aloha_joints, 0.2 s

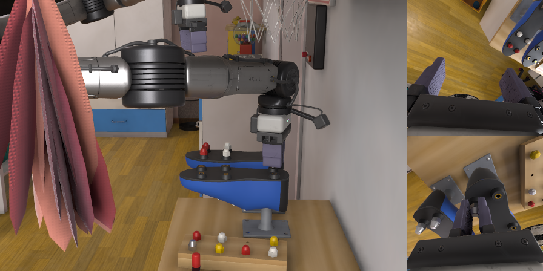R joints 90 2 -101 46 97 -82 -109, 673 -21 154, 0 0 -100, -47 -88 0, 14. L joints 111 50 -94 94 104 -97 -129, 545 297 362, 5 -4 -100, 13 -99 4, 94. Torso joints 238. Camera 375 -1044 500, 14 95 -27, 99 -15 -1
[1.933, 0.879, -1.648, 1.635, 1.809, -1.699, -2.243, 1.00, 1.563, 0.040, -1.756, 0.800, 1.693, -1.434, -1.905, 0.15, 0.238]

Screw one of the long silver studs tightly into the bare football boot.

[1.933, 0.879, -1.648, 1.635, 1.809, -1.699, -2.243, 1.00, 1.569, 0.038, -1.775, 0.797, 1.712, -1.426, -1.349, 0.00, 0.238]
